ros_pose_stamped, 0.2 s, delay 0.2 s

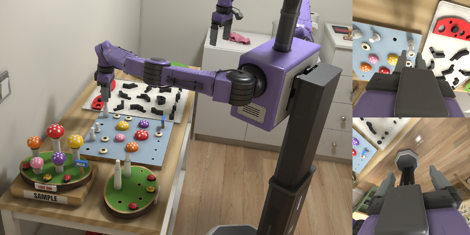R 397 -150 358, 0 0 -100, 0 -100 0, 94. L 671 269 121, 0 0 -100, 50 -87 0, 27. Camera -463 1342 983, 49 -70 -52, -79 -61 8
right_pose: {position: {x: 0.3968, y: -0.1505, z: 0.3584}, orientation: {x: 1.000, y: 0.000, z: 0.000, w: 0.000}}
right_gripper: {position: 0.0940}
left_pose: {position: {x: 0.6711, y: 0.2690, z: 0.1212}, orientation: {x: 0.967, y: 0.256, z: -0.002, w: 0.001}}
left_gripper: {position: 0.0269}

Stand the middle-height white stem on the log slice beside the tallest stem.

right_pose: {position: {x: 0.3966, y: -0.1500, z: 0.3584}, orientation: {x: 1.000, y: 0.000, z: 0.000, w: 0.000}}
left_pose: {position: {x: 0.6718, y: 0.2719, z: 0.1127}, orientation: {x: 0.967, y: 0.256, z: 0.001, w: 0.001}}
